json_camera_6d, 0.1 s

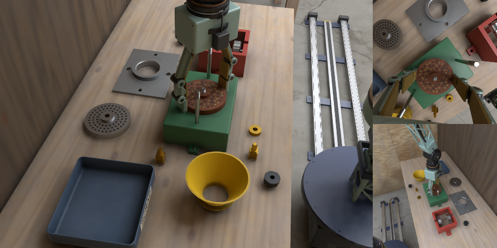R 43 -78 978, -1 70 72, 83 -39 39, 115. Camera 1555, 1 -70 -72
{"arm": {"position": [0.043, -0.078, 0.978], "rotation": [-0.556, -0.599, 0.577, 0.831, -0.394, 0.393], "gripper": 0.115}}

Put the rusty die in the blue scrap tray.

{"arm": {"position": [0.042, -0.080, 0.975], "rotation": [-0.555, -0.599, 0.577, 0.832, -0.394, 0.390], "gripper": 0.106}}
